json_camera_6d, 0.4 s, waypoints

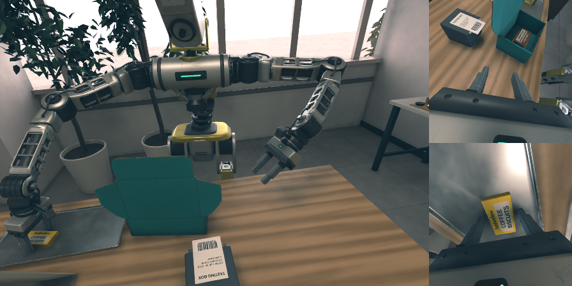R -562 299 697, -11 87 49, -6 48 -87, 72. L 145 100 688, -68 72 11, -33 -44 84, 50. Base. Camera 584, -6 -88 -48
{"right": {"position": [-0.562, 0.299, 0.697], "rotation": [0.992, 0.129, 0.004, -0.059, 0.483, -0.873], "gripper": 0.072}, "left": {"position": [0.145, 0.100, 0.688], "rotation": [-0.654, -0.536, -0.535, -0.328, -0.436, 0.838], "gripper": 0.050}, "base": [0.000, 0.000, 0.000]}

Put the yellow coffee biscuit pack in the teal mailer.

{"right": {"position": [-0.562, 0.295, 0.694], "rotation": [0.992, 0.130, 0.004, -0.059, 0.483, -0.874], "gripper": 0.045}, "left": {"position": [0.145, 0.100, 0.688], "rotation": [-0.653, -0.536, -0.535, -0.328, -0.436, 0.838], "gripper": 0.050}, "base": [0.000, 0.000, 0.000]}
